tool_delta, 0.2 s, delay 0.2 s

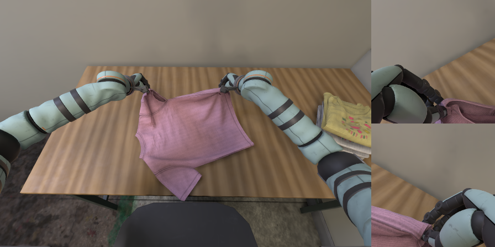R 146 480 480, -31 93 20, 11 -17 98, 0, tips 12 38 102, 22 44 104, 4 47 104. L -154 481 479, 31 93 19, 10 17 -98, 0, tips 15 -37 103, 19 -47 106, 4 -43 104. Base. Head 0 52. Camera 615, 0 83 55, 100 0 0

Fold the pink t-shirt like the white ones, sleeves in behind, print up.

R500497497500500500500t504520489i495487493m500494497 L501503497500500500500t501477488i496521490m500506497 B509500500 E499500
